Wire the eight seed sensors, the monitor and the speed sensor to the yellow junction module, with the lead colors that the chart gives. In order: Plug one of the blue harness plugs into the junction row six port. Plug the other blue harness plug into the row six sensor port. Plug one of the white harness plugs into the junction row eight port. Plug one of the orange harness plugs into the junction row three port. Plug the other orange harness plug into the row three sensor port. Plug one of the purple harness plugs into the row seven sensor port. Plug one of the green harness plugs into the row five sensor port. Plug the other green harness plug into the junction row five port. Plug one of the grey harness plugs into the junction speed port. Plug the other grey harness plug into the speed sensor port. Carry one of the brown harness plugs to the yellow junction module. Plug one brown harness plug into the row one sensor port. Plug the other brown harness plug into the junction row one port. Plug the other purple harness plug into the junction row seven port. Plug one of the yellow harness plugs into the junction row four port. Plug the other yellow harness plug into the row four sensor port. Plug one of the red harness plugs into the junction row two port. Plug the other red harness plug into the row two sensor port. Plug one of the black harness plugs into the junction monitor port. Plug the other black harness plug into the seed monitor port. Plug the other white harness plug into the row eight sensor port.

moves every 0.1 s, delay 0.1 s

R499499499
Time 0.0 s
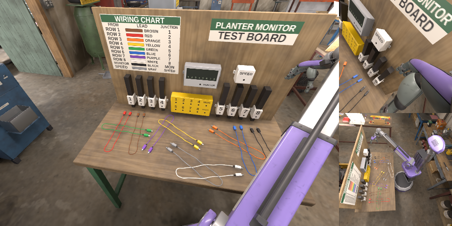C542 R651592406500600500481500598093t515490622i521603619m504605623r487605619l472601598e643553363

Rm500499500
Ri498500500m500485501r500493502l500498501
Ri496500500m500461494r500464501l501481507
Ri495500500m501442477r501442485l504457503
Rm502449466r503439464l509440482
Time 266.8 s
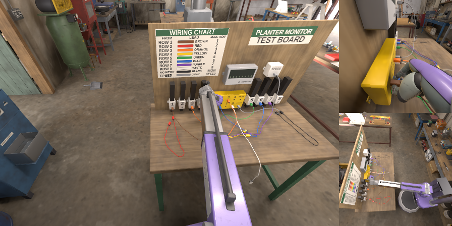C542 R589676480502581559598509484000t510541619i516568623m507532570r492528564l483531556e558633426

R502488478500501500500t501491501i499506500m500500503r500500503l500500502
R501480461498505501500t502487502i499508500m500501508r500500505l500500508
R498475447496509501500t503487502m500500509r499502508l500500506
R489482440494510501500t503491501i500502500m500502510r499501506l499501509
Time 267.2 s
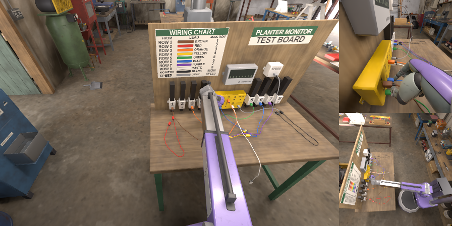C542 R589671471503581558598510481004t511534620i515573623m507533573r492528567l483531559e557629419

R481494438493510501500t503502501i500498500m499504510r499503508l499502509
R476505439492509502500i500494500
R475511441491510502500t501508501i500491500
R473516442490512503500t500504500i500490499
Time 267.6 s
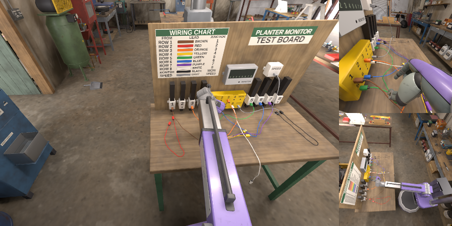C542 R583668446509586550594509467011t515529622i515574623m506536586r491531577l482532569e550623402

R474519443490513504500t500504500i501489499
R474520443489514504500t500502499i500498500
R475521443489515505500t501513495i501489498m501499497r500499497l501500498
R476527447490514505500t500501500i500503500m501500500r500499500l501500500
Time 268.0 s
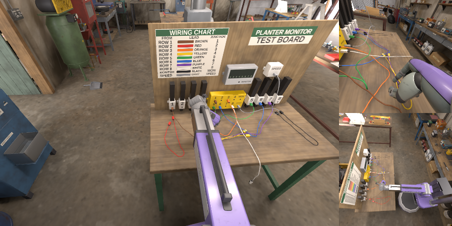C542 R572676422513592537586508450000t515534622i516563622m506537587r491532578l481532570e540627389

R479532453492512505500t500500501i500501500m500500501
R487528471494508504500i500501500r500500501
R495520488t501508497i502487497m500499499r500500498l501500500
R500511498t500499500i499506501m500499500r500500499l500500501
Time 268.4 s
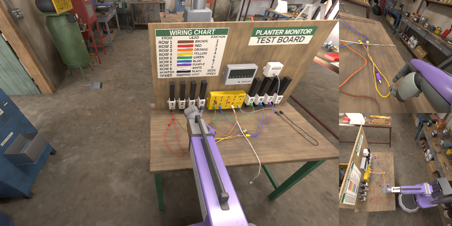C542 R564687403512596525576507436000t515537622i516562622m506536587r491531579l482532570e535635381

Ri499506501m501500500
Ri499505501m500500501
Rt500499500i500499500
Rt501514494i502484496m500499497r500499497l501500498
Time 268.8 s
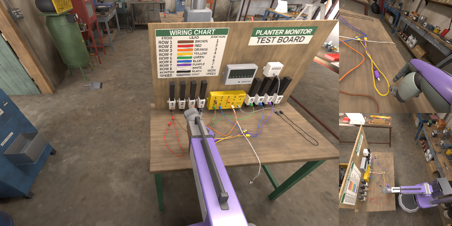C542 R563690403512596524576507435000t515537622i516563622m507536587r491531578l482532570e535637381

Rt500500501i500504500m500500499r500501500l500501501
Ri499504501r500501500
R504506502t499495502i499504501m500500501r500500501
R507512504i500499500
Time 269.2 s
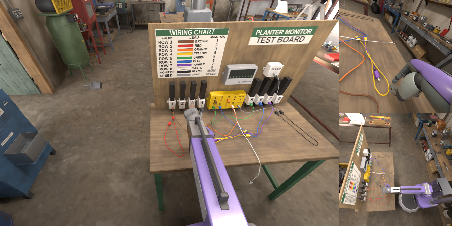C542 R563690403512596524576507435000t516539622i516562622m506536586r491532578l482532570e535637381

R509516506i500499500l501500500
R509517506i501498500
R507518505t501512496i502487497m500499498r500500497l501500498
R505518502t500499500i500499500m499500500r500500499l501500500
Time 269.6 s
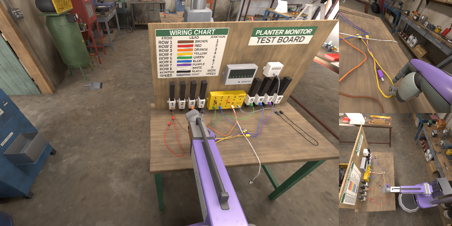C542 R566696405512596524576507435000t515537622i516561622m506536587r491531578l482532570e538642384

R502514500t500498501i500501500l500500501
R501509500i499505501r500500501
R497505498
R492502495m501500500
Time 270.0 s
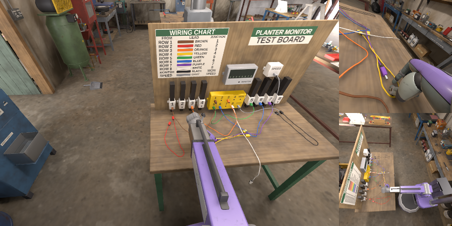C542 R568703406512596524576507435000t515537622i516558621m506536587r491531578l482532570e538648384

R487500492t499499500
R484500489
R483500485t497498500
R483500483t498501500i499506501
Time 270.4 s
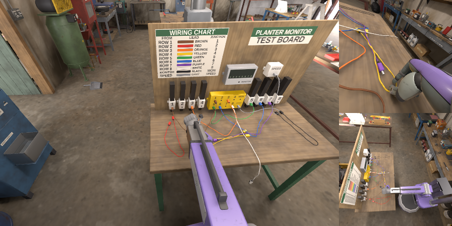C542 R562703402512596524576507435000t517538621i516559622m507536587r491531578l481532571e533648380

R483500482t500515494i501492498m500499497r500499497l501500498
R483500483t503527486i504478491m500498496r500499496l502499496
R489500488t505533481i506468486m500498496r500499496
Rt498492503i499504501m500500501r500501501l500501502
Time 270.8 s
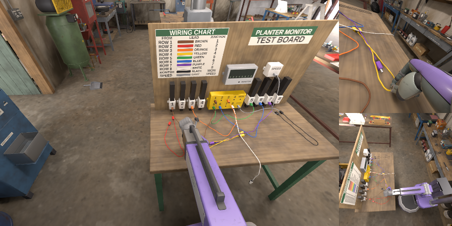C542 R556703396512596524576507435000t517545619i517555621m506537586r492531576l482532569e529648375

Ri499506501l500501502
Ri499506501
Rt498493502i499506501l500500502
Rt498493502i499506501
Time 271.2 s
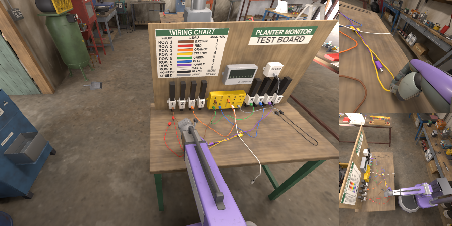C542 R555703395512596524576507435000t516542620i517556621m506537586r492532578l482532569e528648374

R500500500t498492503i499507502
R499501500t498491503
Rt498490503i499507501
Rt498489503i499508501
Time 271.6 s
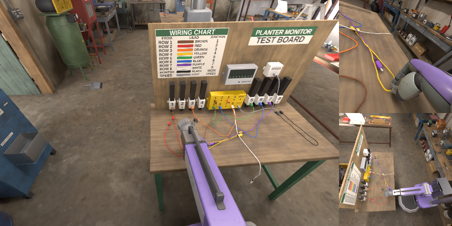C542 R554703395512596524576507435000t516542620i517557621m506537586r492532578l482532570e528648374

Rt497487503i499508501
hold
Rt497486504
R498501498t497486504i499507501
